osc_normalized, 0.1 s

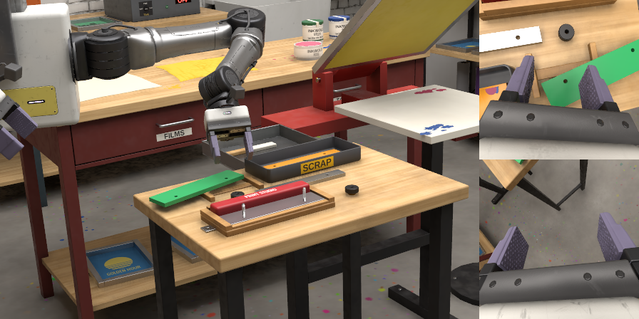R 491 57 198, 5 63 -77, 98 -19 -9, 94. L 349 479 77, 71 2 -71, 1 -100 -1, 61. Camera 1976 240 608, -94 15 -32, 17 98 -6

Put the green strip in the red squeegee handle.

[0.000, 0.000, 0.000, 0.000, 0.000, 0.000, -1.00, 0.034, -0.088, -0.002, 0.001, 0.005, -0.217, -0.30]
